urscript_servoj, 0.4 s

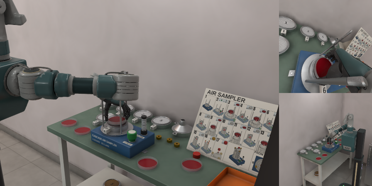R joints 90 64 -107 130 -137 87 -72, 463 -233 122, 0 0 -100, 82 -57 0, 79, tips 15 0 124, 21 93 125, 4 96 125, -12 92 121, -27 91 109. Torso joints 656. Base. Camera -645 -1106 772, 78 52 -35, 55 -83 -1
servoj([1.5786, 1.1129, -1.8667, 2.2653, -2.3922, 1.5181, -1.2645])
rq_move(44)
set_thumb([0.015, 0.000, 0.124])
set_index([0.021, 0.093, 0.125])
set_middle([0.004, 0.096, 0.125])
set_ring([-0.012, 0.092, 0.121])
set_little([-0.027, 0.091, 0.109])
set_torso([0.656])
set_base([0.000, 0.000, 0.0000])

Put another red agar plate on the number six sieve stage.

servoj([1.5658, 1.1127, -1.8729, 2.2613, -2.4076, 1.5095, -1.2581])
rq_move(84)
set_thumb([0.015, 0.014, 0.125])
set_index([0.020, 0.086, 0.126])
set_middle([0.004, 0.090, 0.125])
set_ring([-0.012, 0.090, 0.122])
